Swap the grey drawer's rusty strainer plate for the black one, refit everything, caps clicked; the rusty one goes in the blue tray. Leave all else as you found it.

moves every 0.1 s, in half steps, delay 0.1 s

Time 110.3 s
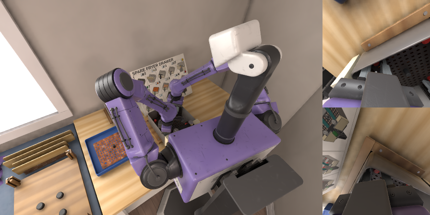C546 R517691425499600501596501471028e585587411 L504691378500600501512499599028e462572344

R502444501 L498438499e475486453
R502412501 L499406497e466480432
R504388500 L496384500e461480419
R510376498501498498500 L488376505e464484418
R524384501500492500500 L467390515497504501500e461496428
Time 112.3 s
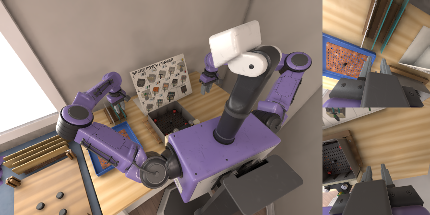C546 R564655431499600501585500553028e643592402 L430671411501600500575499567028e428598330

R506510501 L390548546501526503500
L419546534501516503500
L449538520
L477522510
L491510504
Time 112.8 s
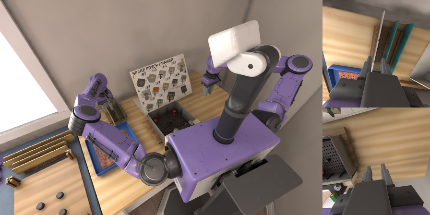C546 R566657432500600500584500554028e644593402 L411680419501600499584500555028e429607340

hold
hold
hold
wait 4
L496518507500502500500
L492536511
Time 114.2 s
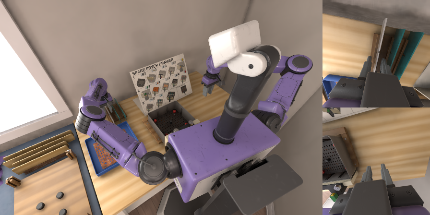C546 R566657432500600500584500554028e644593402 L409689422500600500584500554028e430613344

hold
hold
L500500500500500500472
hold
hold
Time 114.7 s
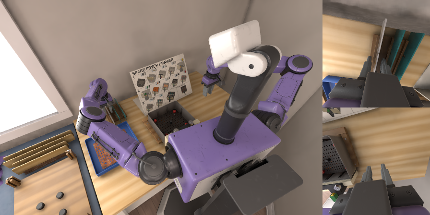C546 R566657432500600500584500554028e644593402 L409689422500600500584500554002e430613344

hold
L500498500
L500484500
L501468498
L508440493
L518422482500504500500
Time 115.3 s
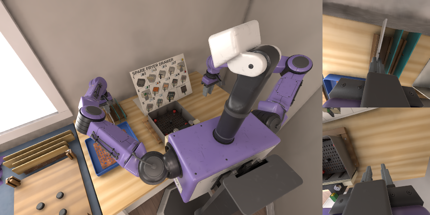C546 R566657432500600500584500554028e644593402 L409684422500600500584500554002e430610343

L545418462502514501500
L571430442503524504500e476450417
L590448432504534505500e473460409
L598460434503542506500e480472417
L603468441503546506500e487480434
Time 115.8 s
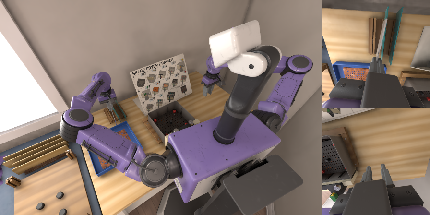C546 R566657432500600500584500554028e644593402 L423670411497600503593502537002e426600326

L607472448501548507500e491486448
L609474456503548508500
L611476461502548510500
L613478466502548510500
L614480472502546510500
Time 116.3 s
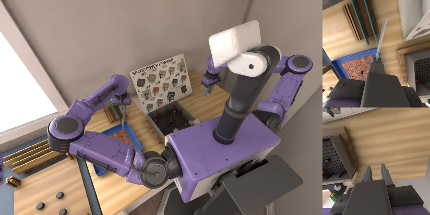C546 R566657432500600500584500554028e644593402 L447664401492599508600508502002e425596318

L617482480502546510500e518474518
L617484487501546512500e523472533
L618486494501548512500
L618488499501548512500
L618490508501546512500
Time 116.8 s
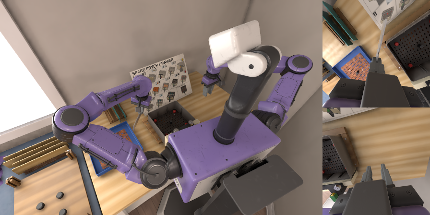C546 R566657432500600500584500554028e644593402 L472661398486598513593517468002e431589325

L617492514500546513500e557468573
L617494523500544513500e565476582
L617498530500544513500e573482586
L617510539499536511500e582488588
L610522544500528509500e585500588
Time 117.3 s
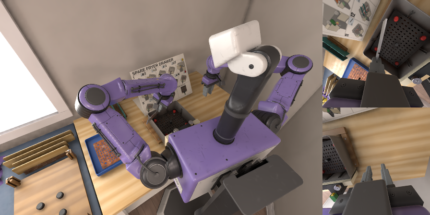C546 R566657432500600501584500554028e644593402 L498660403480597517575526439002e446583343

L577536534
L540542519
L511534506
hold
hold
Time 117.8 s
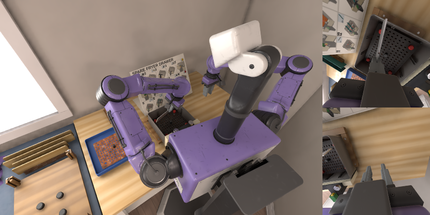C546 R566657432500600500584500554028e644593402 L508667407480596519570528434002e455585352

hold
hold
hold
hold
hold
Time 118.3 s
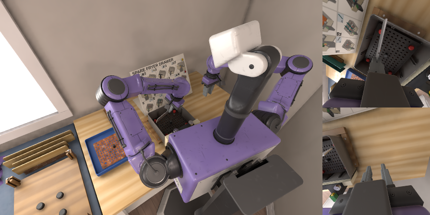C546 R566657432500600500584500554028e644593402 L508667407480596519570528435002e455585352

hold
hold
L499510502500506500500
L497522501500510500500
L496526500500520500500
L496520498500526500500e476524503
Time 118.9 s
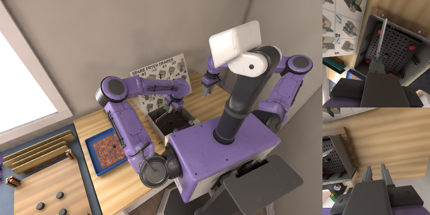C546 R566657432500600500584500554028e644593402 L508670408481596520567528431002e454587353

L497514496500532500500e471526499
L497514496500532500500e471526499
L497514496500522500500
L496514498
L500512496
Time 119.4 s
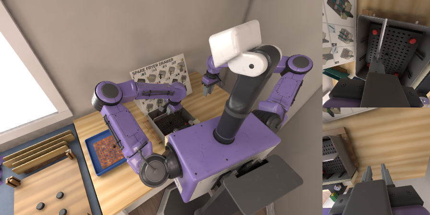C546 R566657432500600500584500554028e644593402 L507673407485596523552528419002e449591353

L501508494496500500500
L499504497487500491500
L495504502475500483500
L494504503465500477500
L493504505465500477500
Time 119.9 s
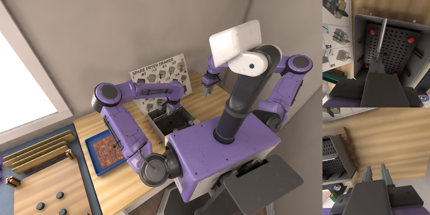C546 R566657432500600500584500554028e644593402 L507674407493599511553513416002e447595354

L496502503474500484500
Le495520506
hold
hold
hold
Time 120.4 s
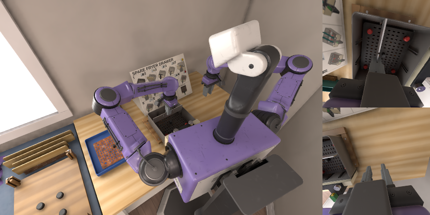C546 R566657432500600500584500554028e644593402 L507675408500600500554500416002e445599355

L499508497
L499518497
L499528497
L499532497
L499538497
L499540497
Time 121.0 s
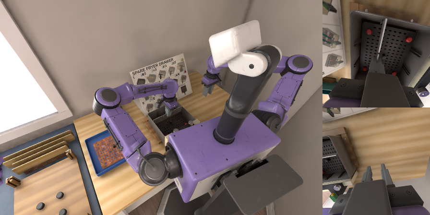C546 R566657432500600500584500554028e644593402 L507679408500600500554500416002e445601356

L499532497
L499522497
hold
hold
hold
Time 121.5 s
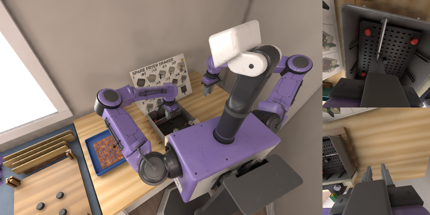C546 R566657432500600500584500554028e644593402 L507685408500600500554500416002e446603357

L499502497500500500526
hold
hold
hold
L500496500
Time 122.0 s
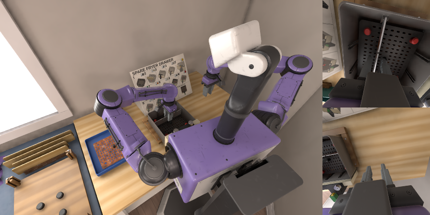C546 R566657432500600500584500554028e644593402 L507685408500600500554500416028e445603357

L500478500
L497454501e497484489
L485426503500498500500e492472477
L468412506500494500500e487466468
L442426512500482500500e478470461
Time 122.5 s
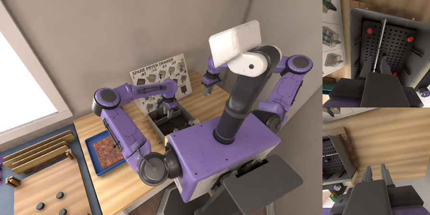C546 R566657432500600500584500554028e644593402 L504674408500600500555500417028e444598353

L417454515500470500500e471484460
L408482517498460499500e469494464
L410492516498456499500e474498468
L417498515499454502500e478498473
L420498514499454502500
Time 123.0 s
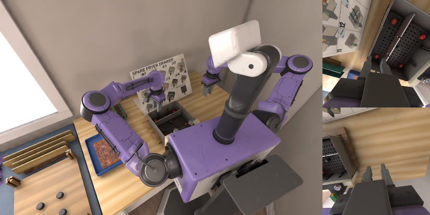C546 R566657432500600500584500554028e644593402 L486668412501600500576499435028e438596345

L420500514499454502500
L420502514500454500500
L419504516502454501500
L419504516502454501500e486506484
L422506515500454500500e487508486
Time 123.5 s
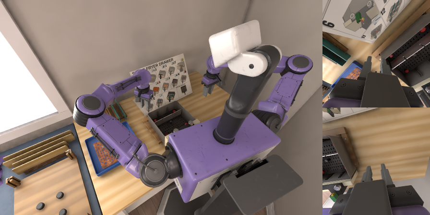C546 R566657432500600500584500554028e644593402 L468669415500600500594500466028e434596341

L422506515500454500500e489510490
L420508514499454502500e492508494
L419508516499454502500
L420510514500454500500
L420510514502454501500
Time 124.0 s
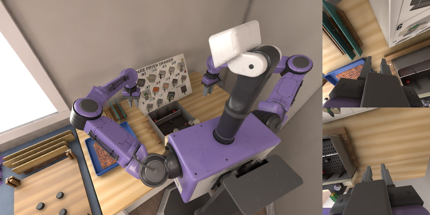C546 R566657432500600500584500554028e644593402 L451670419500600499600500501028e432598339

L420512514502454501500
L422512515502454501500
L422514515500454500500
L422518515500454500500e500518513
L415524516499456502500e500528518
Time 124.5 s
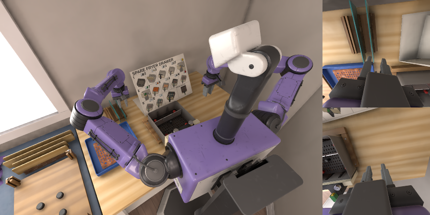C546 R566657432500600500584500554028e644593402 L433673422501600500593499536028e432600340

L412530517499460502500
L426534516500472500500
L447532511502484501500
L472522506
L490510502
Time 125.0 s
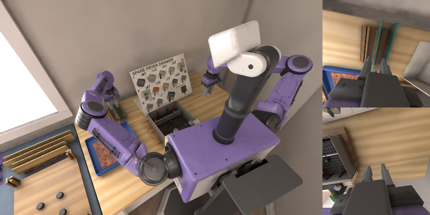C546 R566657432500600500584500554028e644593402 L419680425501600500584500554028e433606344

hold
hold
hold
hold
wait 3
L498518504
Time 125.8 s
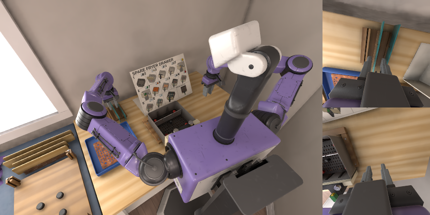C546 R566657432500600500584500554028e644593402 L418680425500600500584500554028e432607345

L496536507
L494548508
L494544508
L495528506
hold
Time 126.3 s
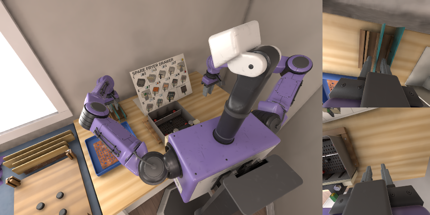C546 R566657432500600500584500554028e644593402 L417689427500600500584500554028e433611348

L500502500
hold
hold
L500500500500498500472
hold
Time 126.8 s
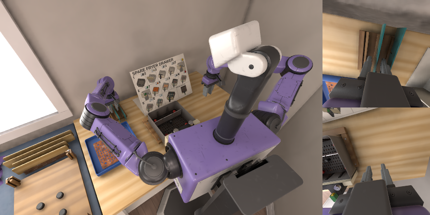C546 R566657432500600500584500554028e644593402 L417689427500600500584500554017e433611348

hold
hold
L500496500
L500486500
L502470501
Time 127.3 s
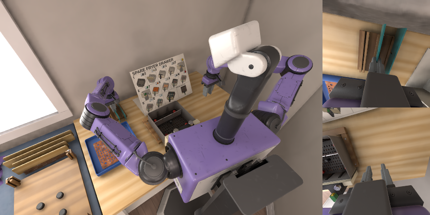C546 R566657432500600500584500554028e644593402 L417688427500600500584500555002e433611348

L506446497e498478487
L515424490500502500500e494466477
L537416472501502498500
L563418454501504494500
L587428442502506492500
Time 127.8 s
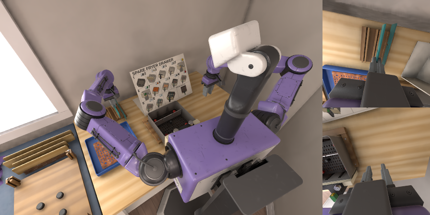C546 R566657432500600500584500554028e644593402 L423674423501600501584499554002e432602341

L601438438501508489500e483456430
L609448440502510488500e484468435
L613454444502510488500e490474443
L617460449504510488500e495476454
L622462453504510488500e501476464
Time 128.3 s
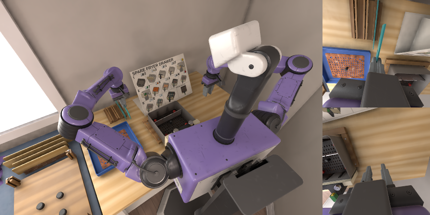C546 R566657432500600500584500554028e644593402 L446662411508600504588491548002e429594327

L625466460504510488500e504476475
L627468465504510488500e508478489
L629472473504510488500e513478500
L631476479504510488500e519476512
L633480488504510488500e525476525
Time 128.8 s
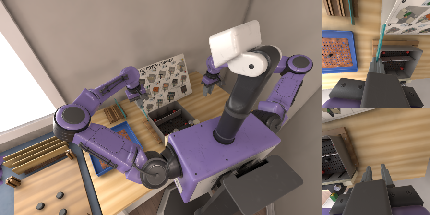C546 R566657432500600500584500554028e644593402 L474655403516598506590483540002e431589324

L634484494504510488500e532474535
L634488503506510489500e537478546
L636492508506510489500e542478554
L634500516505508491500e550482565
L629514521505506491500e554488569
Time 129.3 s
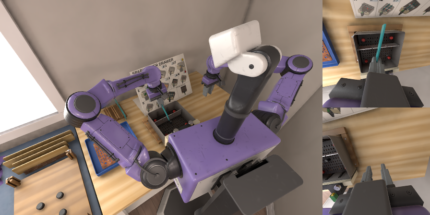C546 R566657432500600501584500554028e644593402 L503653404523597508591476533002e439583334

L600544521
L567572515
L534576509502502496500
L514564503
L503538499
